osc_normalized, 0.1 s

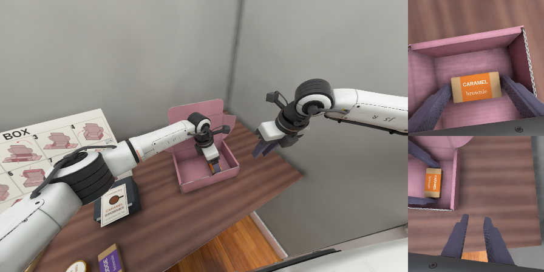R 420 -293 152, 24 3 -97, 3 -100 -2, 30. L 499 -146 23, 4 -26 -97, -99 -11 -1, 101. Base. Head -13 43. Camera 151 -19 541, 71 -16 -68, -22 -97 0

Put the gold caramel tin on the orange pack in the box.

[0.000, 0.000, 0.000, 0.000, 0.000, 0.000, 0.54, 0.000, 0.000, 0.062, 0.000, 0.000, 0.000, -0.57, 0.000, 0.000, 0.000, 0.000, 0.000]
